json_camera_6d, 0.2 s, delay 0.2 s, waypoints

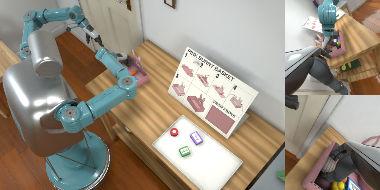R -122 -179 1635, 10 55 83, 81 -53 26, 47, tips 15 11 124, 21 73 125, 4 73 126. L -287 -309 1615, 8 56 83, -87 -37 33, 72, tips 15 12 123, 16 -106 123, 7 -44 75. Base. Camera 1268, -8 -56 -83
{"right": {"position": [-0.122, -0.179, 1.635], "rotation": [-0.584, -0.643, 0.495, 0.806, -0.531, 0.260], "gripper": 0.047, "thumb": [0.015, 0.011, 0.124], "index": [0.021, 0.073, 0.125], "middle": [0.004, 0.073, 0.126]}, "left": {"position": [-0.287, -0.309, 1.615], "rotation": [-0.484, 0.745, -0.459, -0.872, -0.365, 0.327], "gripper": 0.072, "thumb": [0.015, 0.012, 0.123], "index": [0.016, -0.106, 0.123], "middle": [0.007, -0.044, 0.075]}, "base": [0.000, 0.000, 0.000]}

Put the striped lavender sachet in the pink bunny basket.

{"right": {"position": [-0.121, -0.172, 1.645], "rotation": [-0.584, -0.643, 0.495, 0.806, -0.533, 0.259], "gripper": 0.033, "thumb": [0.016, 0.025, 0.123], "index": [0.021, 0.064, 0.124], "middle": [0.004, 0.067, 0.124]}, "left": {"position": [-0.286, -0.308, 1.615], "rotation": [-0.489, 0.743, -0.456, -0.869, -0.369, 0.330], "gripper": 0.071, "thumb": [0.015, 0.012, 0.123], "index": [0.015, -0.105, 0.124], "middle": [0.007, -0.044, 0.076]}, "base": [0.000, 0.000, 0.000]}
